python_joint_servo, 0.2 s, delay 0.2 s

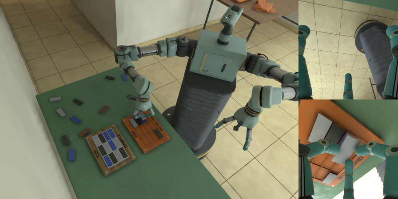R joints 82 64 -85 115 -129 109 52, 428 -332 845, 0 0 -100, -82 58 0, 30, tips 0 -25 133, 18 12 131, -18 12 132. L joints 117 24 -98 79 -108 121 -76, 533 129 1077, 0 0 -100, 0 -100 0, 142, tips 0 82 147, 71 -41 147, -71 -41 147. Torso joints 286. Base. Camera 1123 -160 1830, -64 -13 -76, -29 95 8
right.servo_j([1.431, 1.109, -1.476, 2.013, -2.257, 1.908, 0.901])
right.gripper.move(0.030)
right.move_thumb(0.000, -0.025, 0.133)
right.move_index(0.018, 0.012, 0.131)
right.move_middle(-0.018, 0.012, 0.132)
left.servo_j([2.049, 0.422, -1.712, 1.385, -1.880, 2.112, -1.334])
left.gripper.move(0.142)
left.move_thumb(0.000, 0.082, 0.147)
left.move_index(0.071, -0.041, 0.147)
left.move_middle(-0.071, -0.041, 0.147)
torso.move(0.286)
base.move(0.000, 0.000, 0.000)

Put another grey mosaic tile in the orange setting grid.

right.servo_j([1.407, 0.916, -1.458, 1.973, -2.300, 1.940, 1.104])
right.gripper.move(0.015)
right.move_thumb(0.000, -0.022, 0.131)
right.move_index(0.019, 0.009, 0.131)
right.move_middle(-0.017, 0.008, 0.131)
left.servo_j([2.050, 0.422, -1.711, 1.387, -1.879, 2.112, -1.332])
